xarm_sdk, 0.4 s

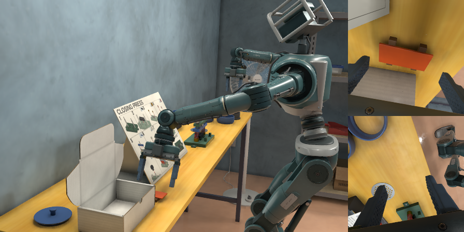R 376 -342 218, 2 14 -99, -99 17 0, 60. L 435 667 54, 3 43 -90, -100 6 -1, 108. Base. Camera 3 1763 544, 32 -92 -22, -94 -33 3
right.set_servo_cartesian([376.5, -341.6, 218.2, 179.7, 8.1, -99.6])
right.set_gripper_position(461)
left.set_servo_cartesian([435.2, 666.5, 54.0, -179.6, 25.6, -93.5])
left.set_gripper_position(831)
base.move(0.0, 0.0, 0.0)

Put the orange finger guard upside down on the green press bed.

right.set_servo_cartesian([376.8, -341.4, 218.1, 179.7, 8.1, -99.6])
left.set_servo_cartesian([440.0, 663.8, 17.0, -179.6, 25.6, -94.0])
